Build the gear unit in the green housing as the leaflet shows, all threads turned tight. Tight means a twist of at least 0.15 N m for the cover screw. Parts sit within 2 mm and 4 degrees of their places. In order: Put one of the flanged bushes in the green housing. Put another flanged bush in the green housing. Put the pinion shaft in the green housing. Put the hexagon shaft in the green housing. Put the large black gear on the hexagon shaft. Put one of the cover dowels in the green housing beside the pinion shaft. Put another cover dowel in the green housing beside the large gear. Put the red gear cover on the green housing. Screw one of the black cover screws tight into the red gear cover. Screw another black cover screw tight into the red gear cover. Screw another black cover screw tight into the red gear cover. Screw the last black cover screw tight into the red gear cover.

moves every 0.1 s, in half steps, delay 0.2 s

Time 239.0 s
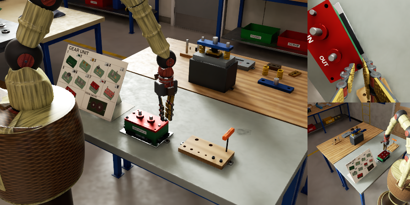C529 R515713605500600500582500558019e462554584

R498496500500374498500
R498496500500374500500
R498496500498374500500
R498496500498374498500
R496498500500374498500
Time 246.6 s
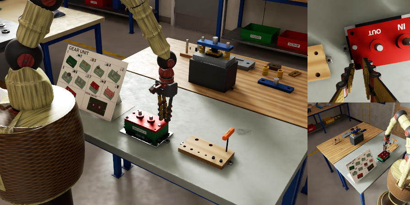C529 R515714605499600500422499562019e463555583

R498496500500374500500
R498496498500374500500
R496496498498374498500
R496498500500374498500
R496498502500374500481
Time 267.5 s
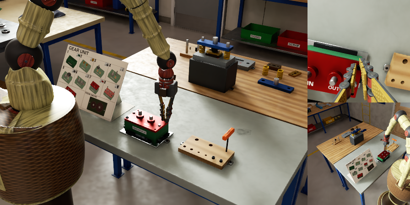C529 R515714606500600500590500456011e463556584

R492496498498538500500
R492496500498514500500
R494496500500506502500
hold
hold
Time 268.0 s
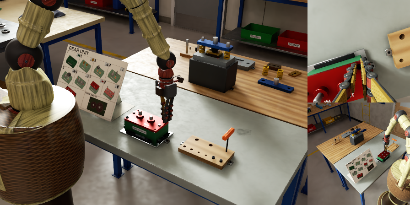C529 R515714606500600500562500422009e463555584

R496496500500500500510
hold
hold
hold
hold
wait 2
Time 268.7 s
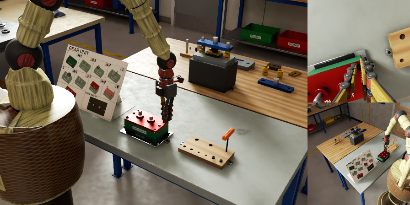C529 R515714606500600500562500422010e463556584

hold
R500494498
R500478496500494498500
R506462492500484498500
R521456476500452500500
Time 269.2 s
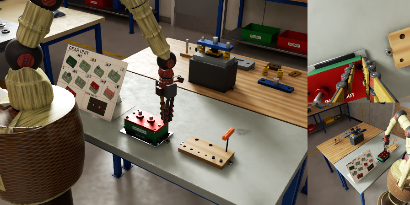C529 R515714605500600500562500422019e463556584

R537464459500420500503
R549480447498398500503
R553492443498392500503
R551502443498392500503
R549506445500392500503
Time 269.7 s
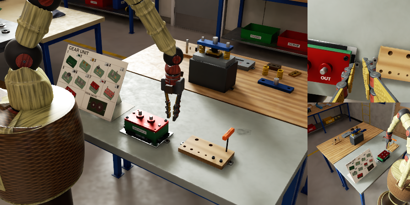C529 R523707597500600500595500469019e463552578

R549508447498392498500
R549510445498390498500
R549512445498390498500
R549514445498392500500
R551514445498392498500
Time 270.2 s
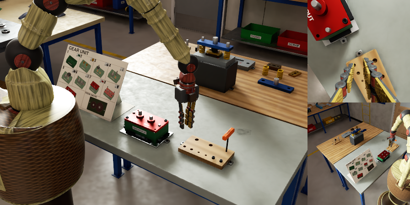C529 R537710583500600500581500559022e471557570

R551516445500392498500
R549516445500392498500
R549518445498392498500
R549520445498390498500
R549524447498392498500
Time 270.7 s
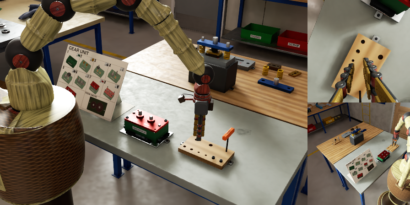C529 R550714570499600501501499600022e479566562

R545526451498402498500
R537528459498418498500
R525524471500442498500
R514518482500464498500
R504512492500482498500
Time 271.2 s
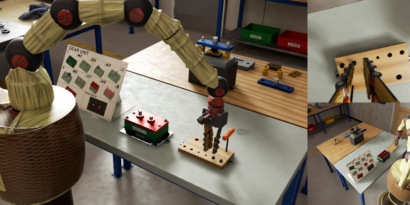C529 R562722558499600500427499568022e486577556

R500508496
hold
R496498500498500500500
hold
hold
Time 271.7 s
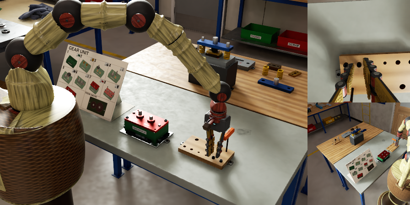C529 R564725556500600500419500559022e488581554

hold
R498506498
R498514498
R498518500
R498510500
R498502500
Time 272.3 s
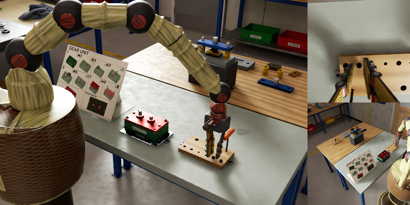C529 R563727556499600500419500559022e488583554

R496498500502500498478
hold
hold
R498496500
hold
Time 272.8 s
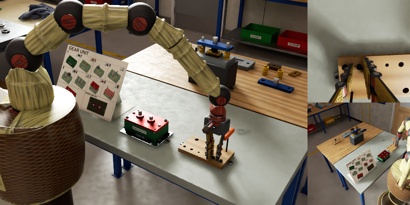C529 R563729556500600500419500559022e489584554

hold
hold
hold
hold
hold
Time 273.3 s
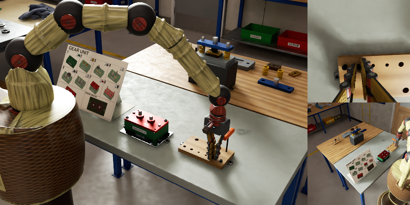C529 R564729556500600500419500559009e489584554

R496494500
R496480500
R496460500500498500500
R492438504498492500500
R476430509498480500500
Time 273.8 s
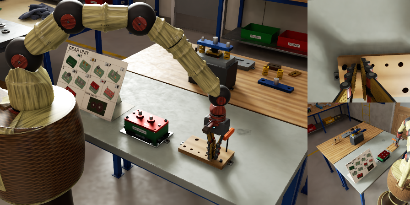C529 R563728556500600501419500559008e488584554

R449434527500452500500
R421448540500422502500
R403462552500402502500
R397470556498396502500
R397474556500394502500
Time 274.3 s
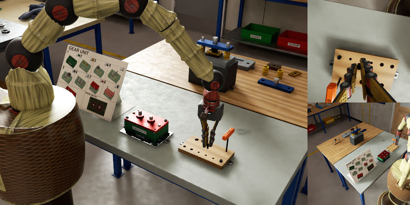C529 R555714561501600500405501531008e481568557

R399478554500394502500
R399480554500394502500
R397482554500394502500
R397484554500394502500
R399488554500396502500
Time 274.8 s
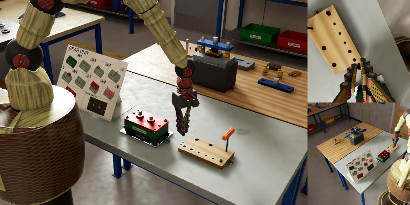C529 R530708574500600500417500444008e468554565

R407496548500406502500
R423504540500420500500
R445512527502444502500
R468514515502468502500
R486510506502486500500
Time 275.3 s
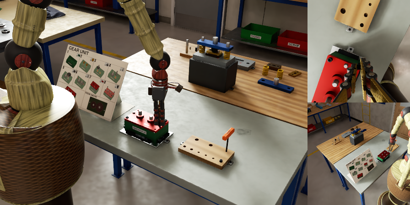C529 R507707587501600499487499401008e456546572

R494506502500494500500
hold
hold
R496498500
hold
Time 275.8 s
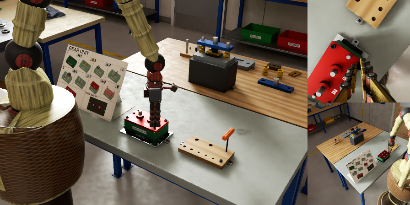C529 R503710589500600500503500400008e456547574

hold
hold
R498498500
R498500500
R498504500
R498508500
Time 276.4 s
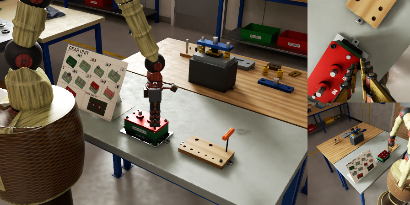C529 R503710589500600500503500400008e457547574

R498510500
R498512500
R498508500
R498504500
hold
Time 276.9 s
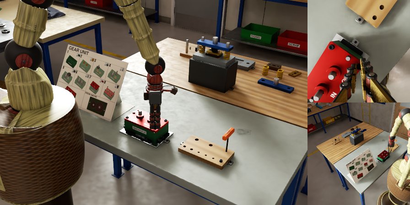C529 R503713589499600500503500400008e458549575

hold
R496498500500542498500
R496498500502586498500
R496498500502608500500
R496498500502610500500
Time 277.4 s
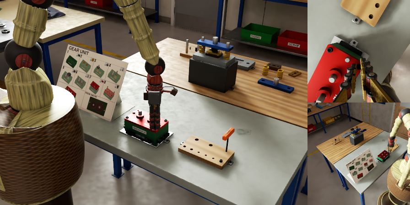C529 R503713589500600500485500401008e458550575

R496498500500610500500
R496498500500610500500
R496498500502610500500
R496498500502610500500
R496496500502610500500
